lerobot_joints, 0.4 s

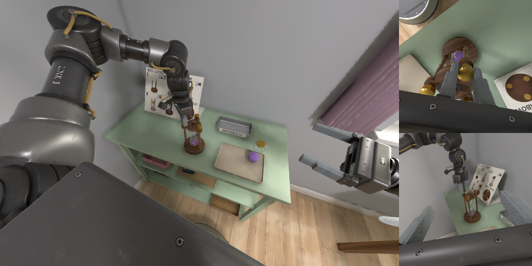R joints 33 45 -7 137 -53 10 -99, 426 -134 1184, 25 97 -7, 97 -24 8, 110. L joints 114 40 -119 110 -72 13 118, 502 303 1008, 0 0 -100, 63 77 0, 24. Torso joints 758. Camera 120 34 1451, 59 29 -75, 44 -90 0
{"right_j1.pos": 32.6, "right_j2.pos": 45.3, "right_j3.pos": -6.8, "right_j4.pos": 137.4, "right_j5.pos": -53.4, "right_j6.pos": 10.2, "right_j7.pos": -99.0, "right_grip.pos": 100, "left_j1.pos": 114.0, "left_j2.pos": 39.9, "left_j3.pos": -118.7, "left_j4.pos": 109.6, "left_j5.pos": -71.8, "left_j6.pos": 13.0, "left_j7.pos": 117.8, "left_grip.pos": 21, "t1.pos": 757.7}

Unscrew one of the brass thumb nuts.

{"right_j1.pos": 32.7, "right_j2.pos": 45.3, "right_j3.pos": -6.8, "right_j4.pos": 137.4, "right_j5.pos": -53.4, "right_j6.pos": 10.2, "right_j7.pos": -98.9, "right_grip.pos": 100, "left_j1.pos": 114.5, "left_j2.pos": 39.7, "left_j3.pos": -119.4, "left_j4.pos": 109.6, "left_j5.pos": -71.4, "left_j6.pos": 13.2, "left_j7.pos": 164.9, "left_grip.pos": 0, "t1.pos": 756.8}
